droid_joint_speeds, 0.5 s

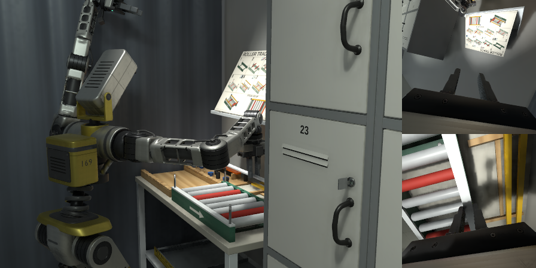R joints 87 83 -70 95 -90 104 -53, 388 -481 136, 4 -2 -100, 90 -43 4, 20. L joints 168 -7 129 18 111 102 163, 312 43 757, 40 -87 -28, 88 45 -13, 41. Torso joints 356. Camera -979 -1347 551, 76 63 -16, 63 -77 -1

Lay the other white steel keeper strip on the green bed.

[-0.04, 0.01, -0.02, 0.01, -0.01, -0.06, 0.00, 1.00, 0.00, 0.00, 0.00, 0.00, 0.00, 0.00, 0.00, 0.63, 0.000]
